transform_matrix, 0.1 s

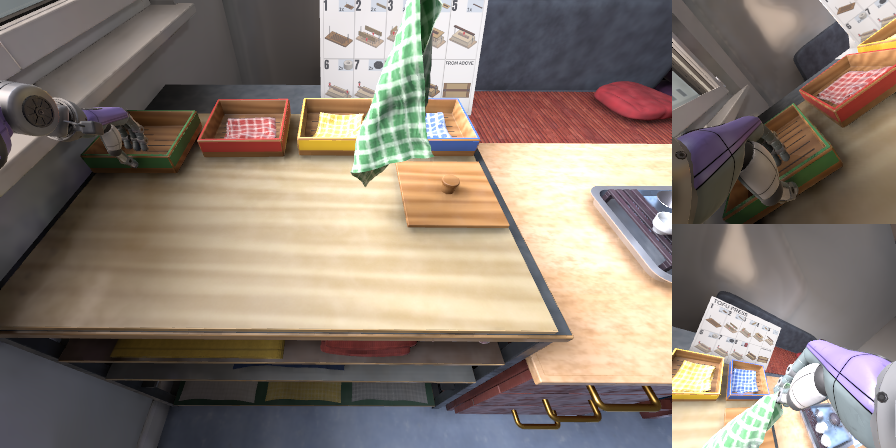R 570 -94 377, 21 -13 -97, 82 -52 24, 0, tips 17 44 124, 22 53 126, 5 43 123, -12 47 122. L 706 422 60, 17 0 -99, -99 1 -17, 32, tips 15 -23 124, 21 -70 125, 4 -71 125, -13 -71 122. Base. Head 0 50. Camera 196 0 435, 64 0 -77, 0 -100 0
right matrix: 0.536 0.818 0.208 0.570 0.844 -0.521 -0.129 -0.094 0.003 0.245 -0.970 0.377; gripper: 0.000; thumb: 0.017 0.044 0.124; index: 0.022 0.053 0.126; middle: 0.005 0.043 0.123; ring: -0.012 0.047 0.122
left matrix: -0.009 -0.986 0.168 0.706 -1.000 0.010 0.001 0.422 -0.002 -0.168 -0.986 0.060; gripper: 0.032; thumb: 0.015 -0.023 0.124; index: 0.021 -0.070 0.125; middle: 0.004 -0.071 0.125; ring: -0.013 -0.071 0.122
base: 0.000 0.000 0.000
head: 0.002 0.872

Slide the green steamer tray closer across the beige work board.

right thumb: 0.022 0.085 0.099; index: 0.018 0.024 0.112; middle: 0.006 0.034 0.117; ring: -0.012 0.048 0.122
left matrix: -0.009 -0.986 0.169 0.706 -1.000 0.010 0.001 0.422 -0.002 -0.169 -0.986 0.054; index: 0.021 -0.071 0.125; middle: 0.004 -0.070 0.125
head: 0.001 0.872
